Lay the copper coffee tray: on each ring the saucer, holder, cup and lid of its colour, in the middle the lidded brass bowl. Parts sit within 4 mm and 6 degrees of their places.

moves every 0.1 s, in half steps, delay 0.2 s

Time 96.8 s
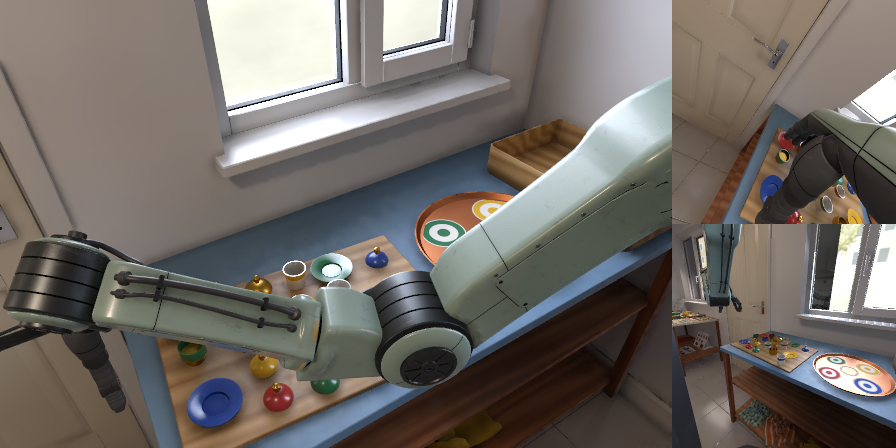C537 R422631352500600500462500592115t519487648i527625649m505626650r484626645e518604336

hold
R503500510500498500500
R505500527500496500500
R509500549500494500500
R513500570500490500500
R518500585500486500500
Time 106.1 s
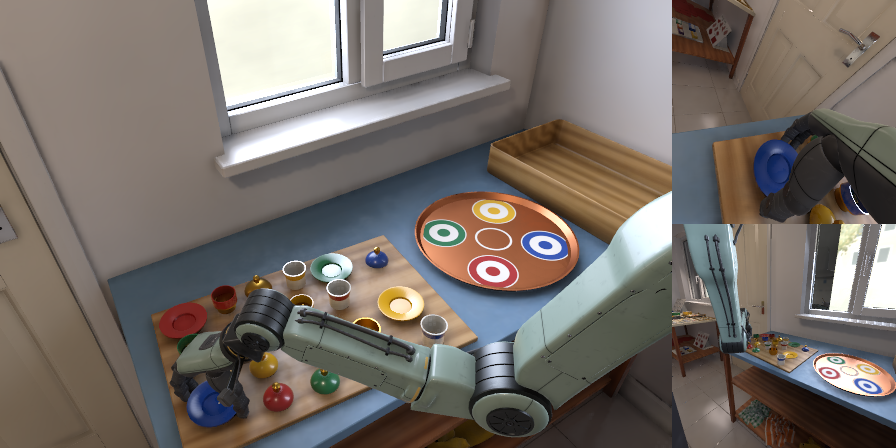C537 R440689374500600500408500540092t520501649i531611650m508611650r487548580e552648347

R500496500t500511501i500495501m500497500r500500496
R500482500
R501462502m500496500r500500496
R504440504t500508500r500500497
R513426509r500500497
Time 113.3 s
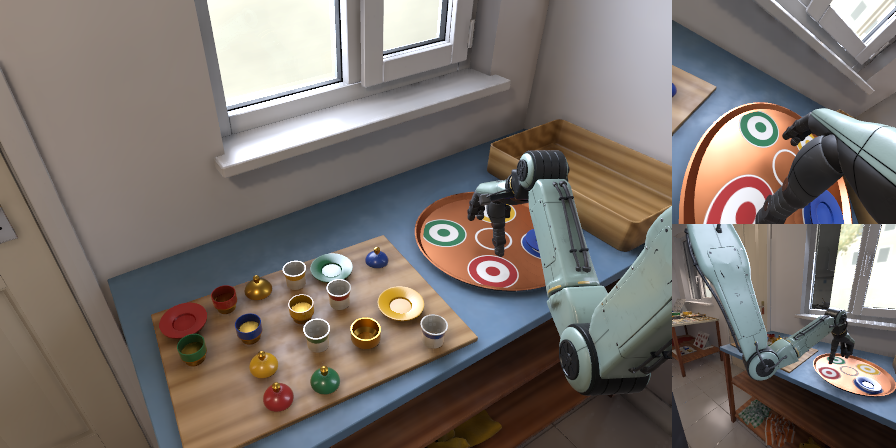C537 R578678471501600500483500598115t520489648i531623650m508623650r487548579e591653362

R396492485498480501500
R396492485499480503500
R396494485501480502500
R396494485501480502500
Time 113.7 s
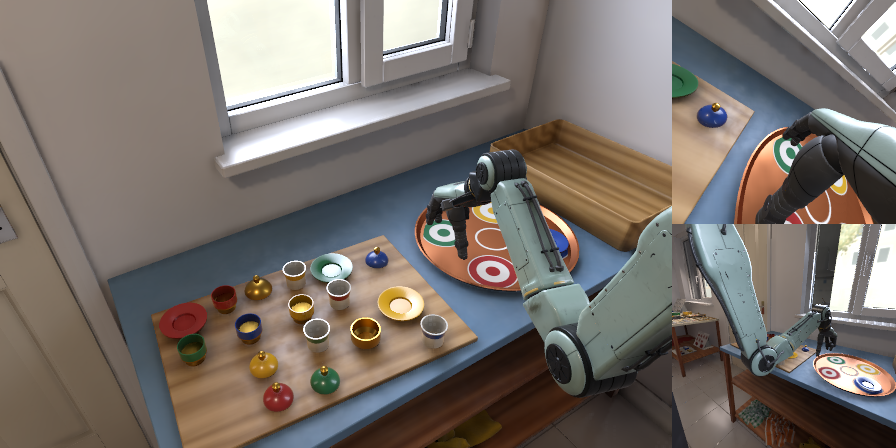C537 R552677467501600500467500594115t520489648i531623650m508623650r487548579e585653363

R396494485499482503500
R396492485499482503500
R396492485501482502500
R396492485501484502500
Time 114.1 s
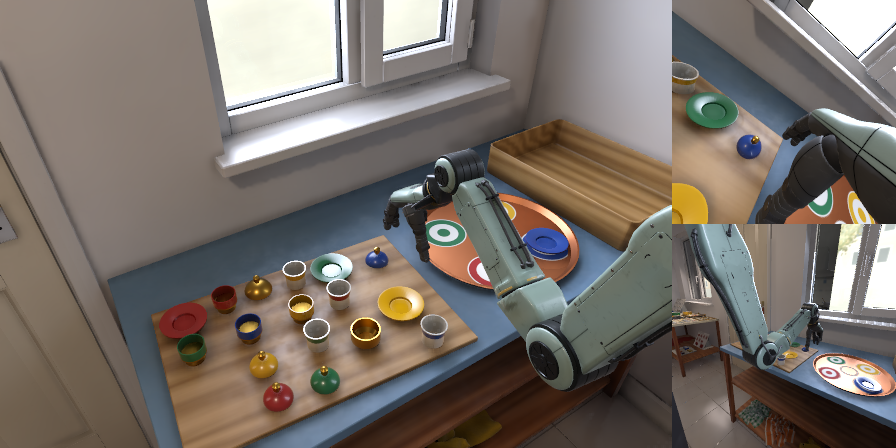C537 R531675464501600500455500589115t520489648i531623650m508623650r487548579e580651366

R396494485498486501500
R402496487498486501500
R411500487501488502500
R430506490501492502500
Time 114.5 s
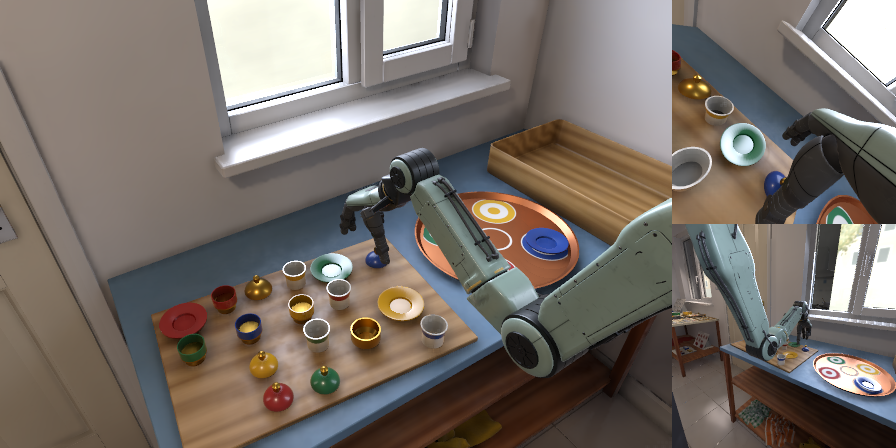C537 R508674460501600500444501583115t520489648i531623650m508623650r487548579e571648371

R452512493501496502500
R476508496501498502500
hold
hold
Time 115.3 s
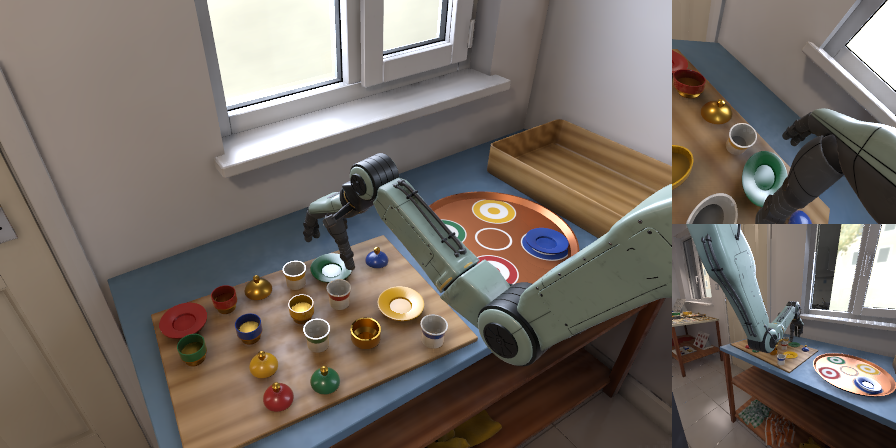C537 R491676458500600500438500579115t520489648i531623650m508623650r487548579e564645373

R503544501
R502536499
R502524499
R500512500
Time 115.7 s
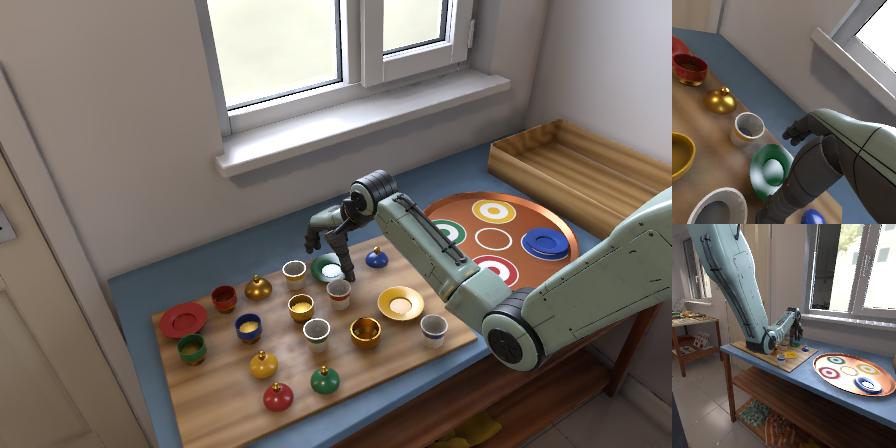C537 R491686458500600500438500579115t520489648i531623650m508623650r487548579e566647371

hold
hold
hold
Rt500505501i500495501m500497500
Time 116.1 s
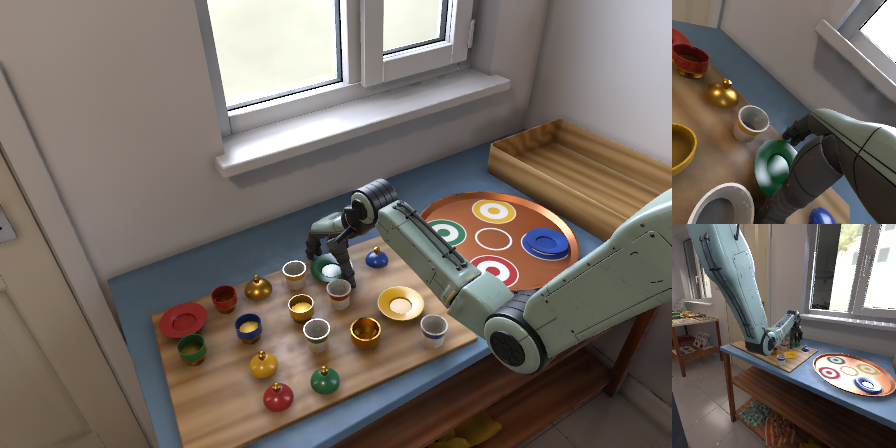C537 R491689458500600500438500579115t520489648i531623650m508623650r487548579e566647370

Rt500509501i500492501m500493500
Rt500511500i500490500m500491500
Rt500510500i500490500m500490500
Rt500508499i500492499m500490500
Rt500501500i500501500m500499500
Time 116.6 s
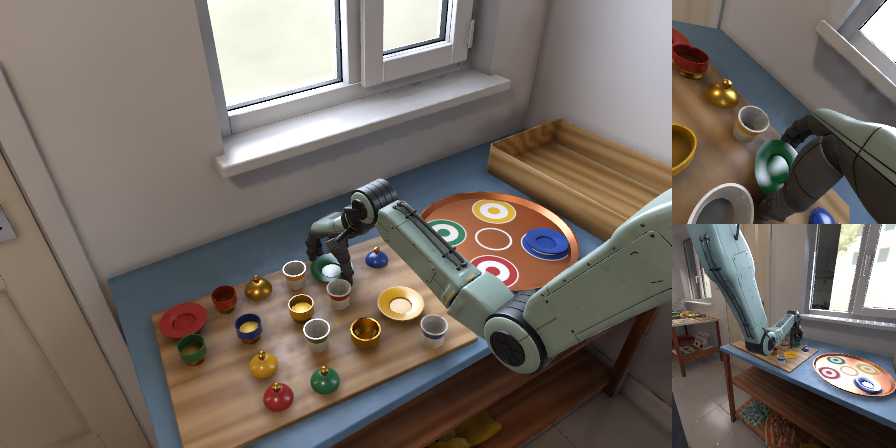C537 R491689458500600500438500579092t520501649i531612650m508613650r487548579e566647370

Rt500505501i500501500m500501500r500500497
Rr500500496
R500490500t500508501i499495501m500495500
R500476500r500500497
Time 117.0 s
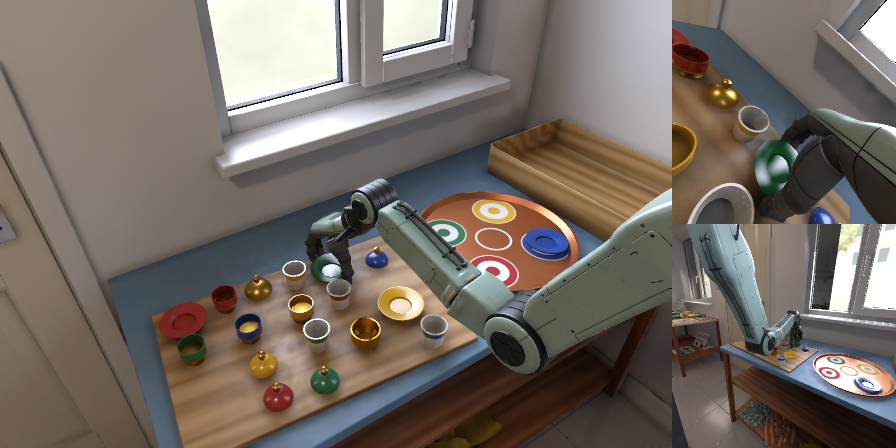C537 R491689458500600500438500579091t520502649i531612650m508613650r487548578e566647370

R504456503t500506500r500500497
R512438505i500496500r500500497
R532438515498506501500t500507500r500501497
R563454531498512501500r500501497
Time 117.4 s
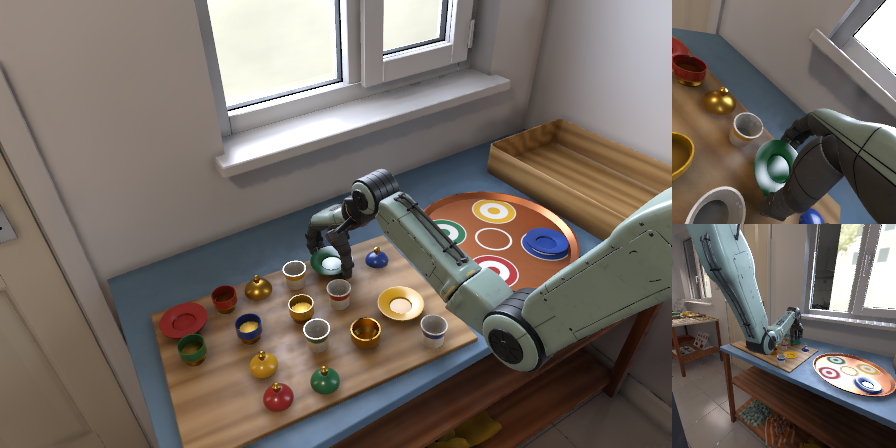C537 R492682458500600501438500579090t520502649i531611651m508611650r487548573e566647371

R583474541500516500500
R591490544500520500500r500501497
R591498544499522498500
R590502544499522498500
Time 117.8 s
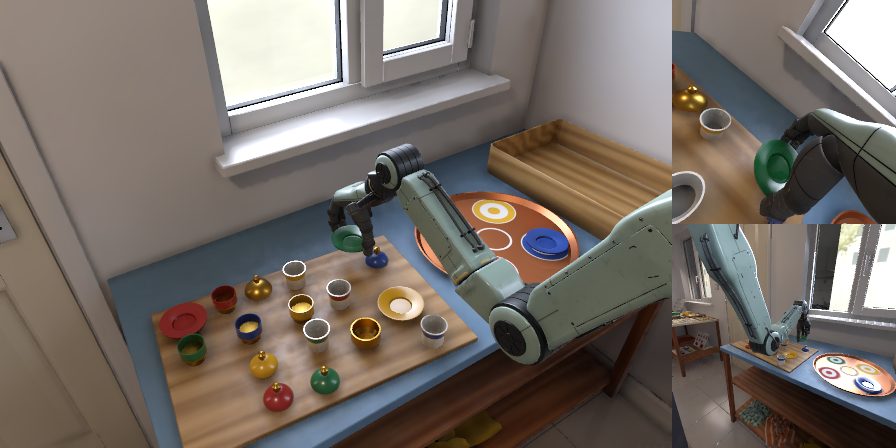C537 R509673467499600500448499586090t520502649i531611650m508611650r487550569e570647374

R590504544500524500500r500502499
R590504544502524499500
R590502544501524497500
R591502544499524498500
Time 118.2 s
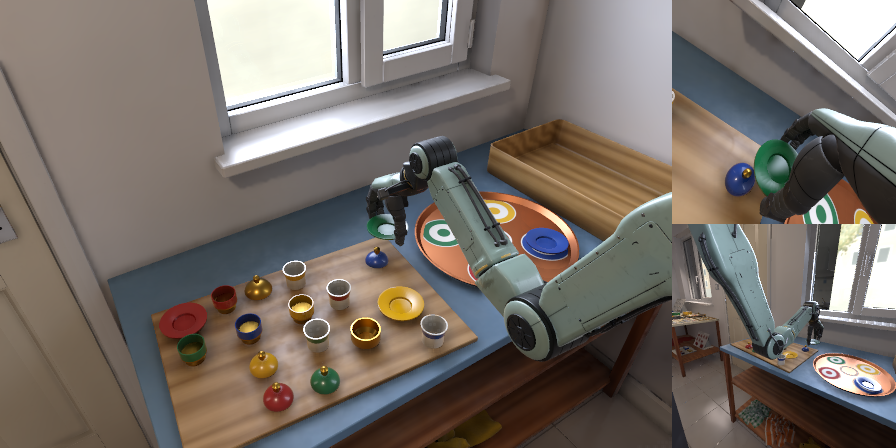C537 R527674475499600500462500593090t520502649i531611650m508611650r487551567e575647375

R590506544500522500500
R590510544502522499500
R583518541501518497500
R573530535501514497500
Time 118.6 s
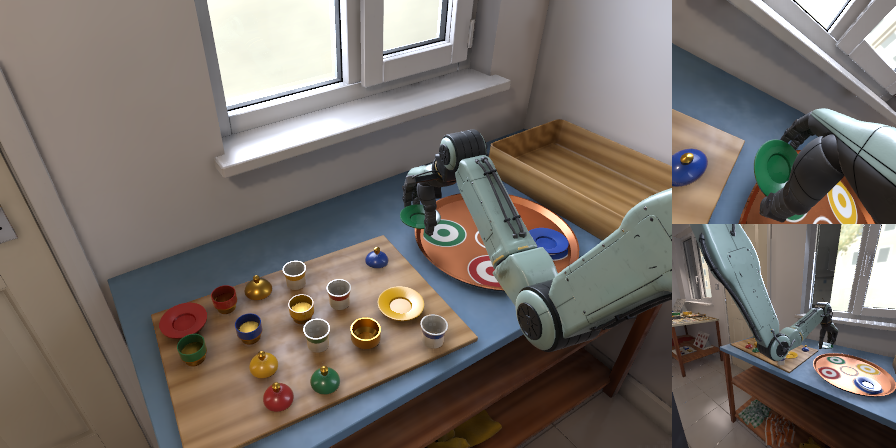C537 R549675487499600500481500598090t520502649i531611650m508611650r487552567e581646379

R554540527502510499500
R527544513
R508534503
R500514500
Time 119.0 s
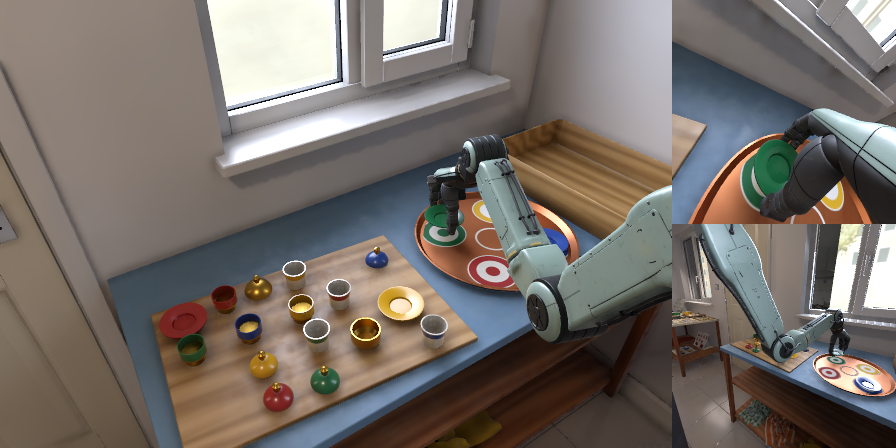C537 R562683493499600500489500599090t520502649i531611650m508611650r487552567e585646381

hold
hold
hold
R499514498
R498528501
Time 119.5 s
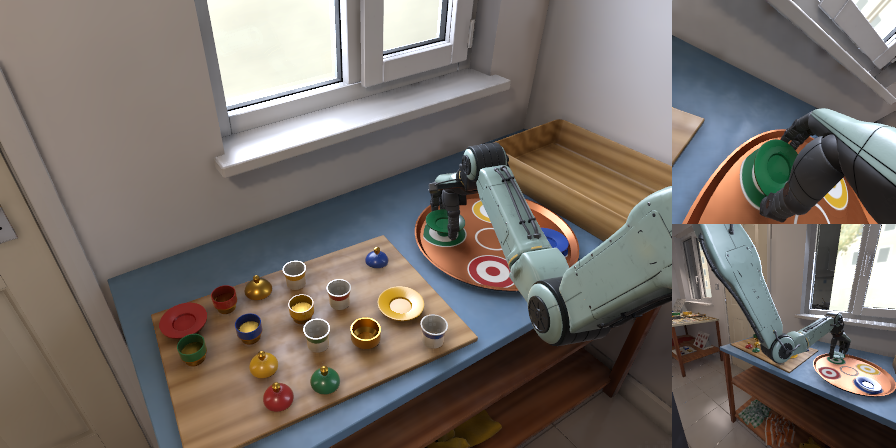C537 R562685493500600500489500599090t520502649i531611650m508611650r487552567e585646380

R498526501
R500516500
R500508500
hold
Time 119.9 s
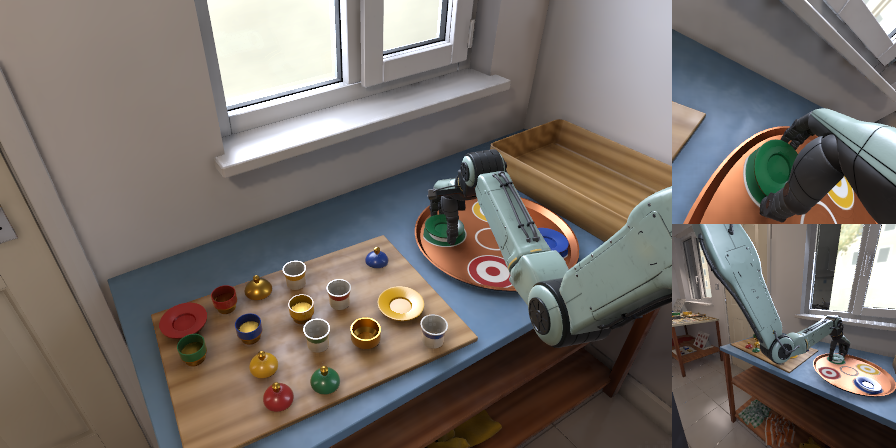C537 R561690493500600500489500599090t520502649i531611650m508611650r487552567e585647379

hold
hold
R500500500t500504500i500498500m500498500
Rt500499500i500499500m500499500
Ri500501500m500501500
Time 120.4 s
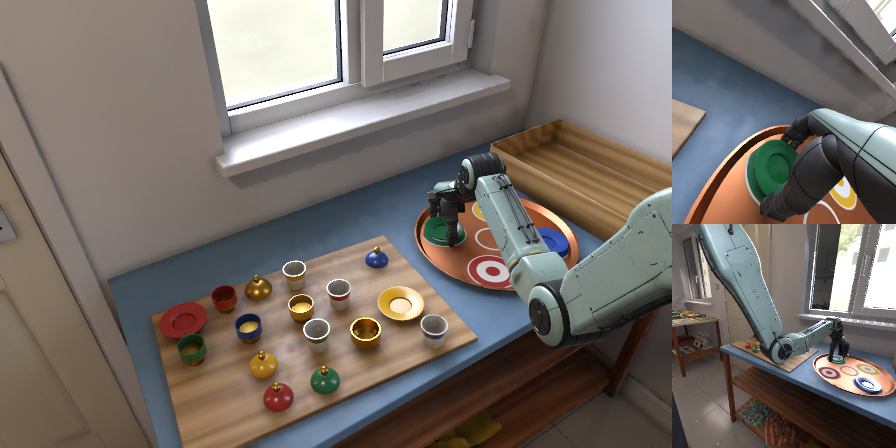C537 R561691493500600500489500599090t520502649i531611650m508611650r487552567e585647379

hold
Rt500500501i500502500m500502500
R500494500t500499500i500502500m500502500
R500478500t500495500i500505500m500505500r500500501
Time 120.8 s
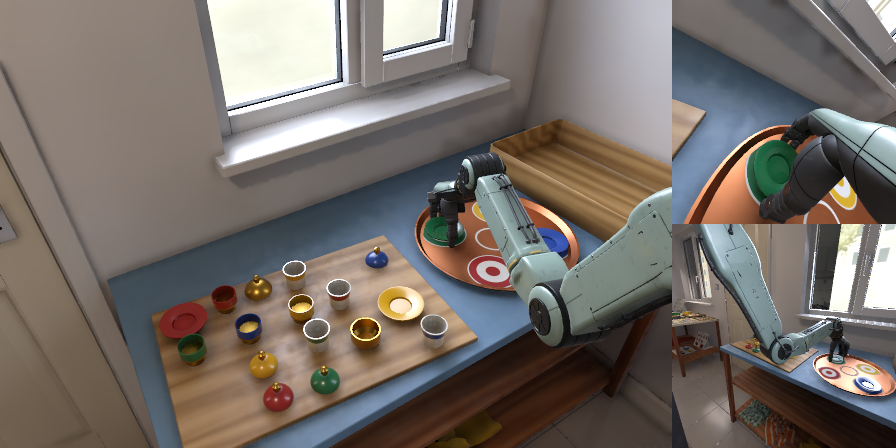C537 R561691493500600500489500599093t520500649i531612650m508612650r487552567e585647379

R496462497t500492500i500507500m500508500r500498505
R482448491t500491499i499504501m500509500r500499506
R461442481500496500500i499503500r500499506
R437454469499492498500i500503500r500499506
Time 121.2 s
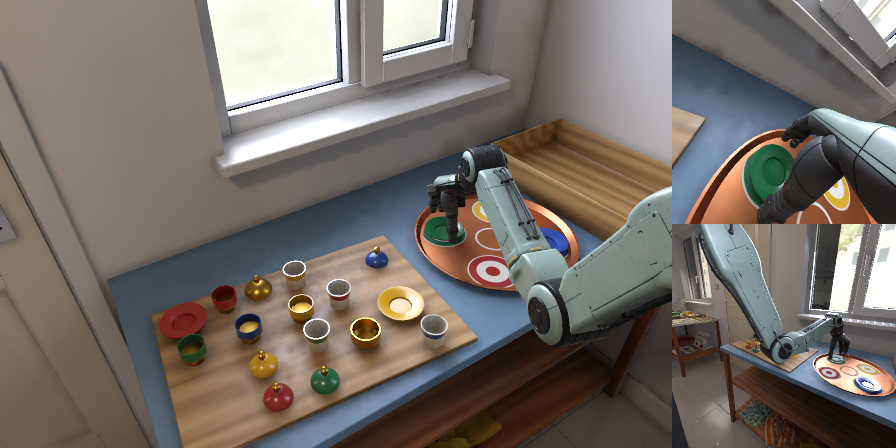C537 R561685492500600501489499599107t519493649i531619650m508619650r487551571e585647380

R417472459497488499500r500498505
R406486456498486501500r500498504
R403494455498486501500
R405498454498484501500
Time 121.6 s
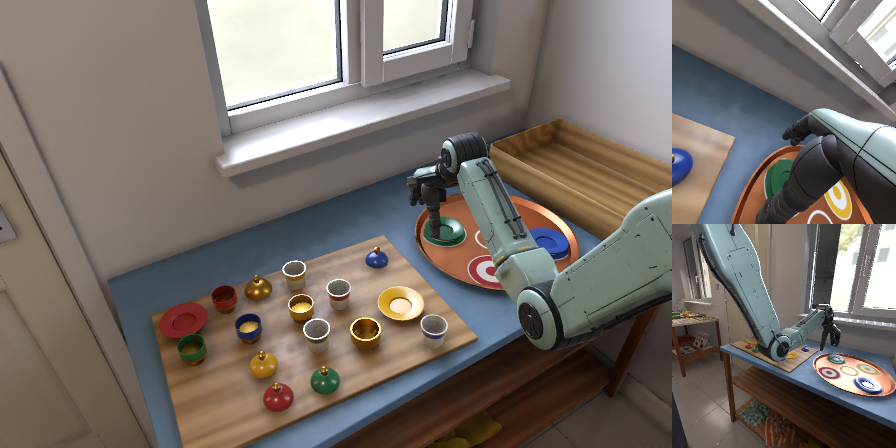C537 R543676484500600500480500598115t520490648i531623650m508623650r487549578e579647378

R405496454500482500500
R405496454500482500500
R403498455499482503500
R406498456499480503500
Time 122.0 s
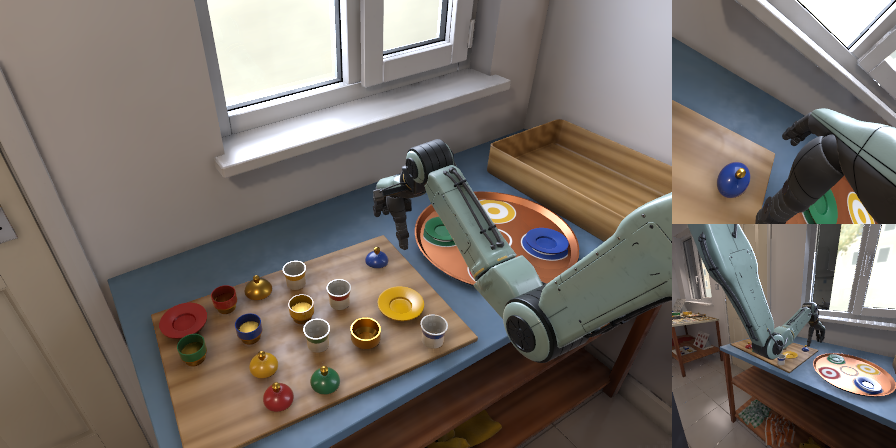C537 R524675474501600500470500595115t520490648i531623650m508623650r487548579e574647375

R406498456500480500500
R405498454500480500500
R404498452499480503500
R405496454499480503500
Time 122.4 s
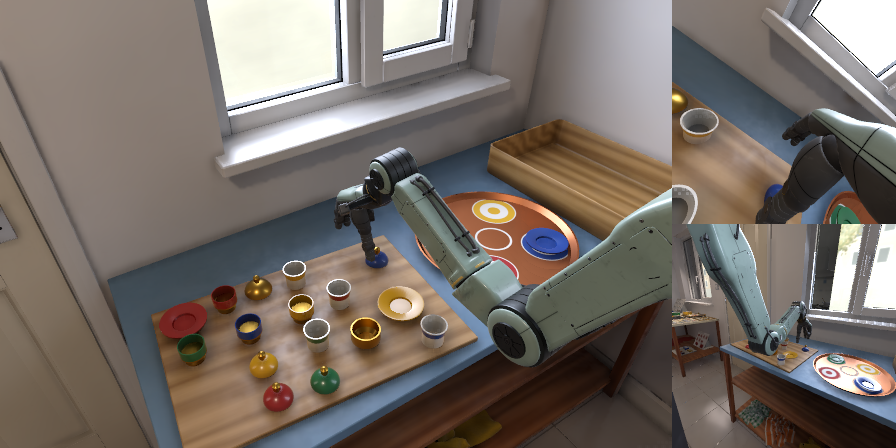C537 R500675463501600500454500589115t520490648i531623650m508623650r487548579e566646373

R406496456498480501500
R405498454498480501500
R403498455501480502500
R405498454501480502500
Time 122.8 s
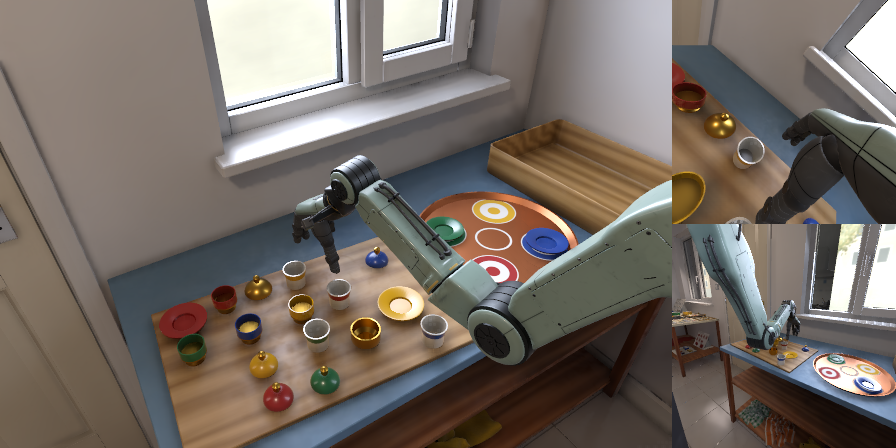C537 R479674452501600500441501581115t520490648i531623650m508623650r487548579e557643373

R405496454501480502500
R405498454498480501500
R406498456498482501500
R406496456501482502500
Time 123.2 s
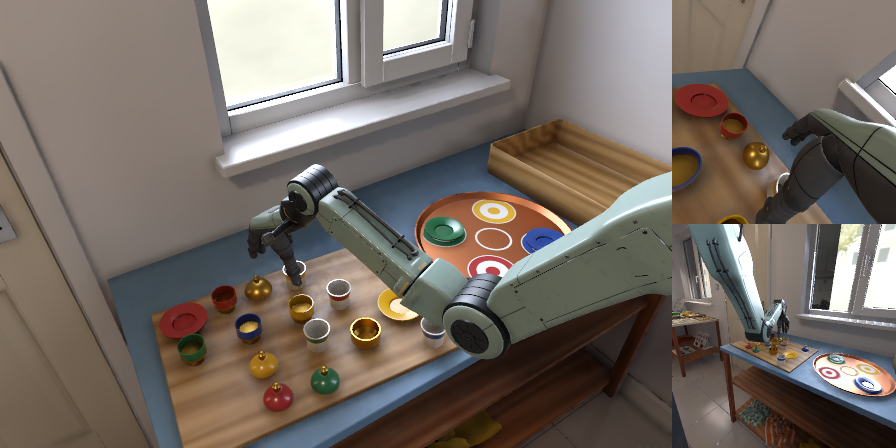C537 R460674443501600500430500572115t520490648i531623650m508623650r487548579e550640372

R405496454501482502500
R405496454501484502500
R406498456499486503500
R410502458499488503500
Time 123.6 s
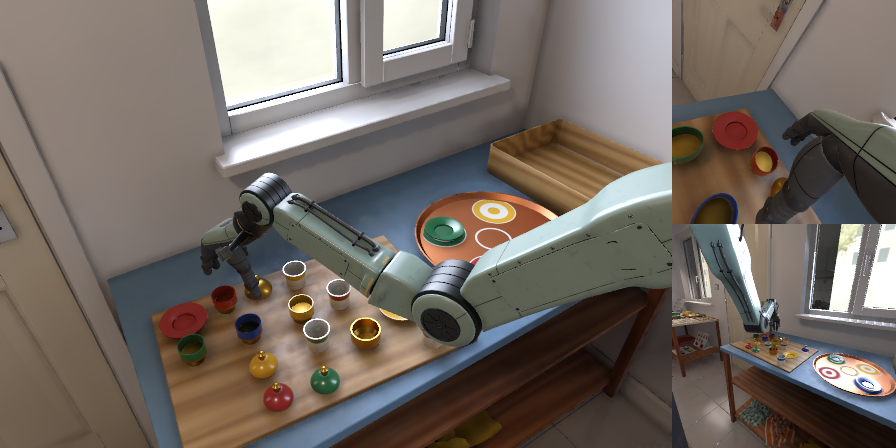C537 R438673433501600500421501562115t520490648i531623650m508623650r487548579e538633373

R418504461501490502500
R437508469501492502500
R459512480501494502500
R480510492
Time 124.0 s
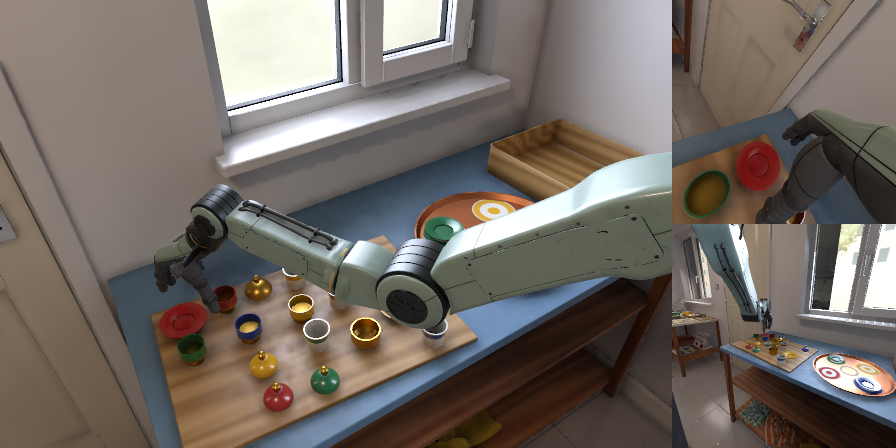C537 R418674423501600500416501553115t520490648i531623650m508623650r487548579e522620372

hold
hold
hold
R501522502
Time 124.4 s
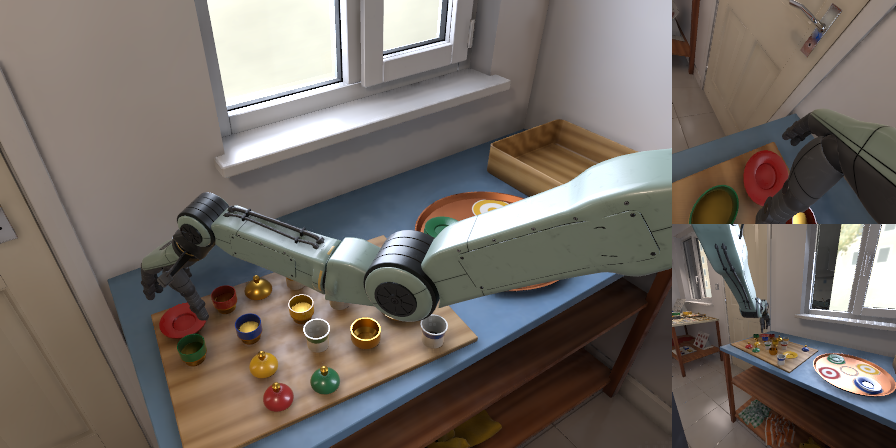C537 R415676422500600500415500553115t520490648i531623650m508623650r487548579e521618372

R501542502
R501550502
R500544500
R500534500
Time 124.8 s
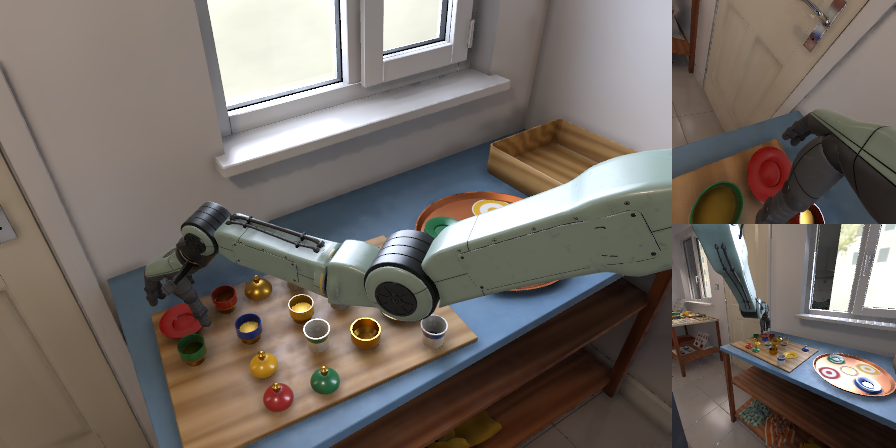C537 R415682422500600500415500553115t520490648i531623650m508623650r487548579e521618372

R500524500
hold
hold
hold
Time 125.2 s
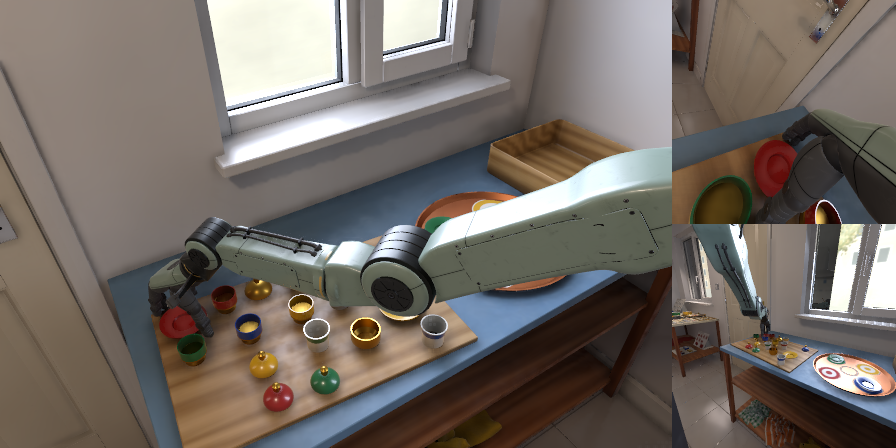C537 R415689422500600500415500553115t520490648i531623650m508623650r487548579e519616373

hold
Rt500506501i500497500m500497500
Rt500510501i500493500m500494500
Rt500512501i500491500m500491500
Rt500511500i500491500m500490500
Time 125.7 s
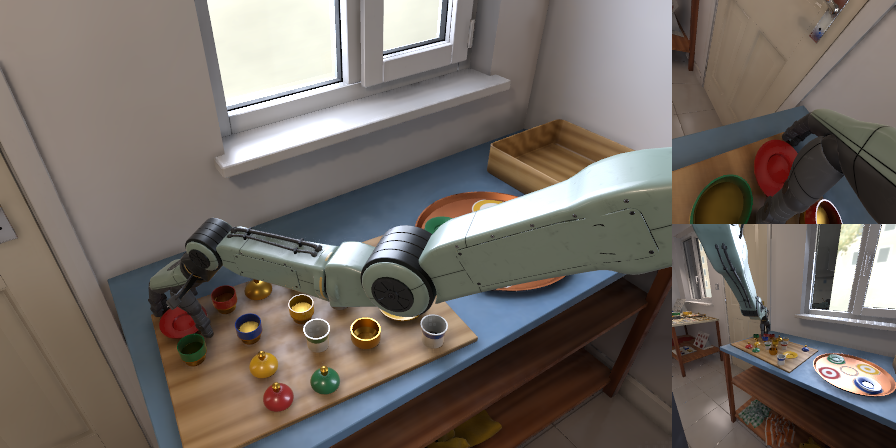C537 R415689422500600500415500553109t520493649i531620650m508622650r487548579e520616373

Rt500503500i500491500m500489500
Rt500497500i500502500m500495500
R500500500t500504500i500501500m500501500
Rt500511500i500499500m500501499r500501497
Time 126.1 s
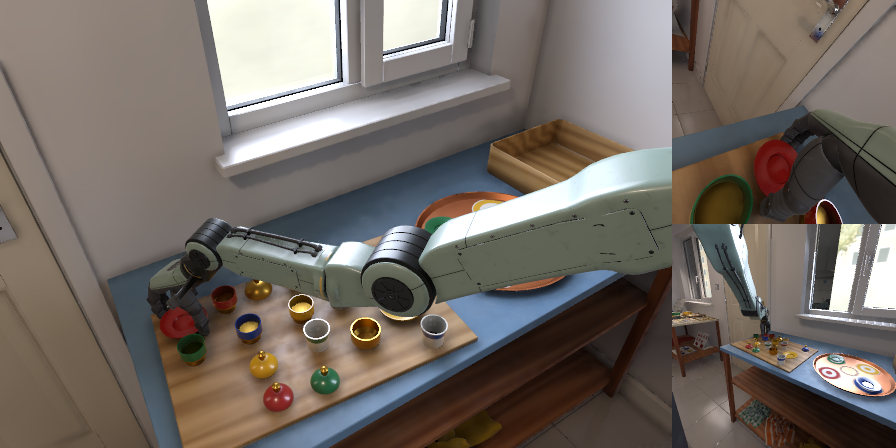C537 R415689422500600500415500553092t520499649i531611650m508610650r487548579e520616373

R500490500t500512500r500500496
R500472500t500508500i500496500m500496500
R504450500i499494500m500494500r500500497
R511428504i499494501r500500497
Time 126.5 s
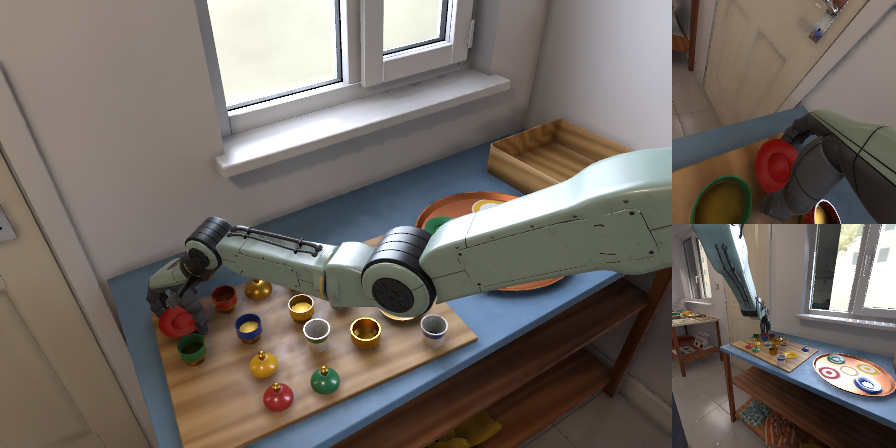C537 R415687422500600500415500553090t520504649i531613650m508613649r487548576e520617372

R529428508t500508501i499496501m500496500r500500497
R555452511498502501500r500501497
R572472513497504499500r500501497
R588484519499504498500
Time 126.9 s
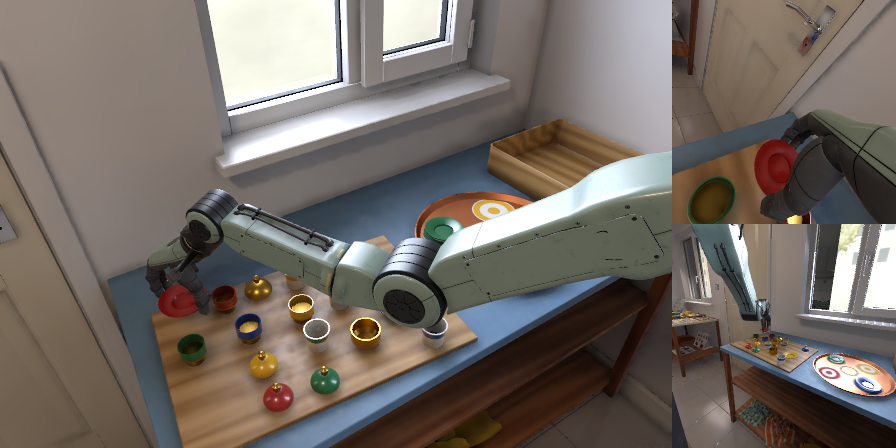C537 R420673423499600501415499553090t520503649i531612650m508612650r487548572e524621372

R600494521499504498500i500496500r500501497
R607502522499504498500
R608502524499504498500
R610504523499506498500r500502499
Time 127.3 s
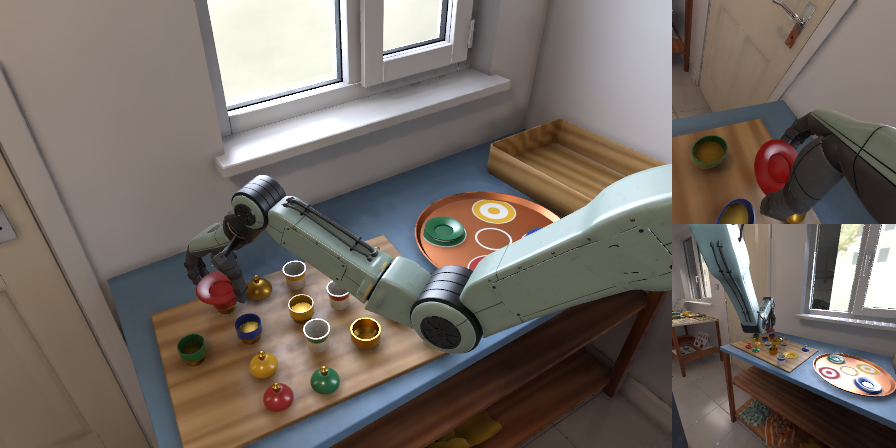C537 R443670427499600500417499556090t519503649i531612650m508612650r487550568e541636370

R610504523499506498500
R610506523499506498500
R608504524499506498500
R607504522499506498500
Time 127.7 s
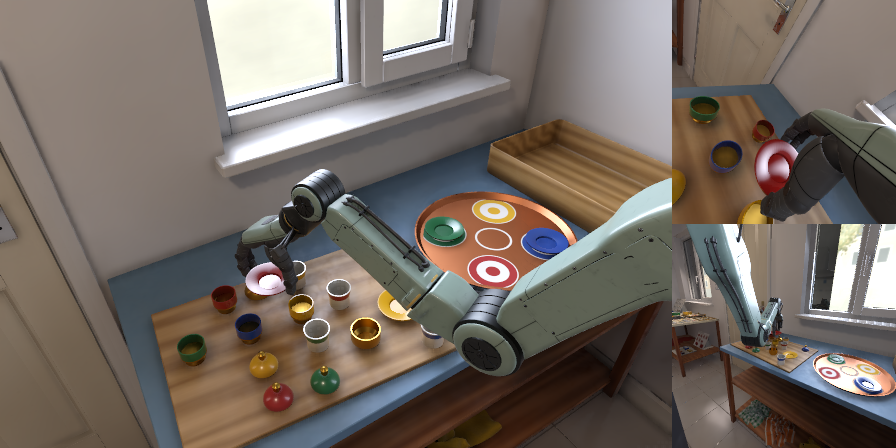C537 R464671432499600501419499559090t519503649i531612650m508612650r487552567e553643368

R609504521499506498500
R610504523499506498500
R608504524499506498500
R610506523499506498500
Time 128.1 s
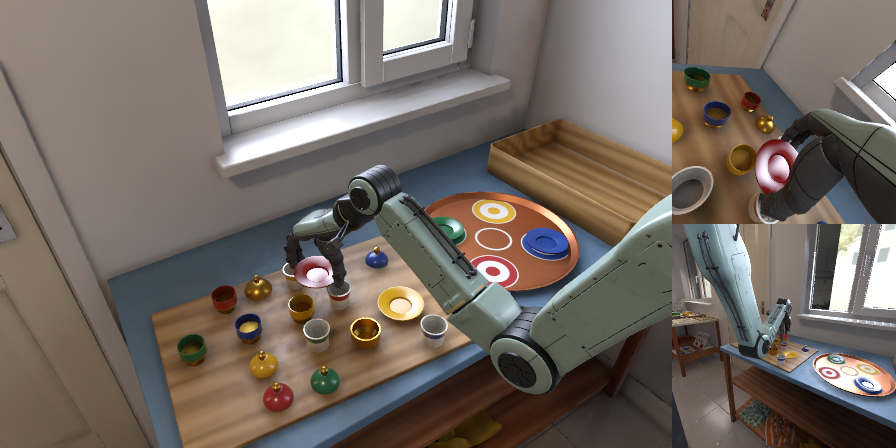C537 R491672437499600500422499563090t519503649i531612650m508612650r487552567e570650363

R609504521499506498500
R607504522499506498500
R608504524499506498500
R608504524499508498500
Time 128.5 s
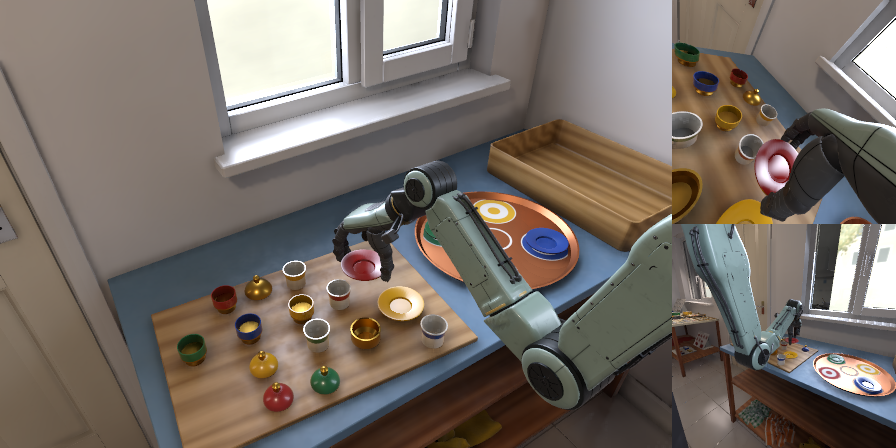C537 R515673442499600500425499566090t519503649i531612650m508612650r487552567e580653358

R607504522499508498500
R607504522499506498500
R607502522501504497500
R607504522501504497500
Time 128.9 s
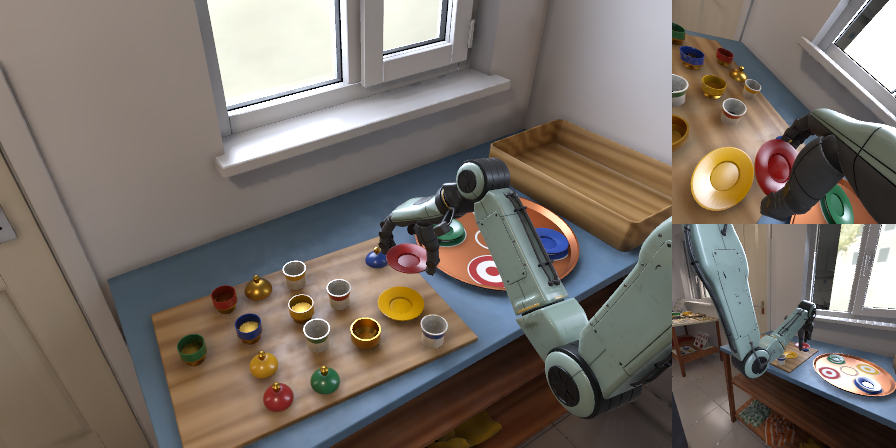C537 R539673447499600500428499570090t519503649i531612650m508612650r487552567e587654356

R607504522499506498500
R607506522499506498500
R607510522499504498500
R598520520499504498500
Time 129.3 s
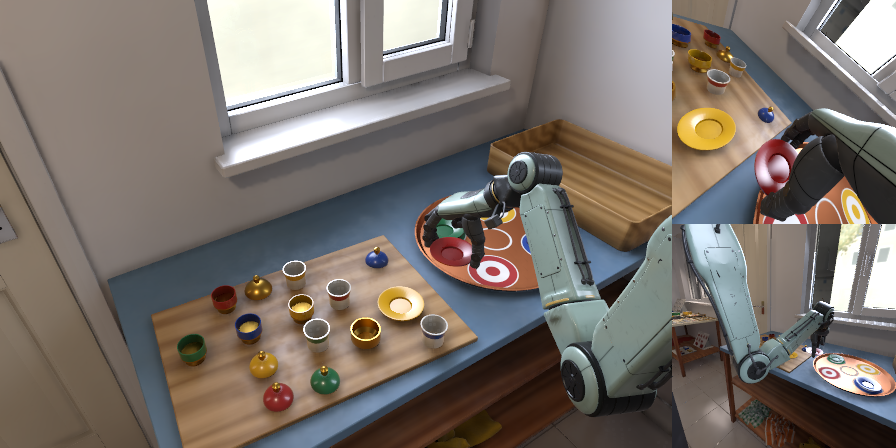C537 R563674452499600500431499572090t519503649i531612650m508612650r487552567e592655356

R588534519499504498500
R560544512
R528546506
R507530501
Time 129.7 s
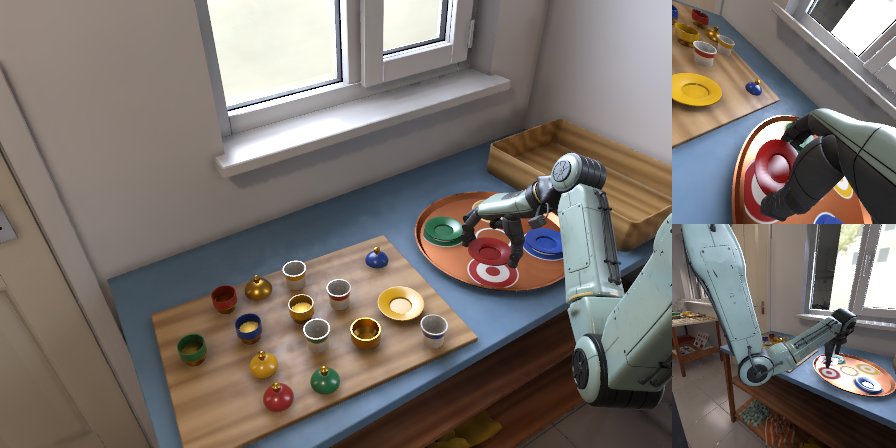C537 R582681455499600499433500574090t519503649i531612650m508612650r487552567e595654357

R500510500
hold
hold
R500514500
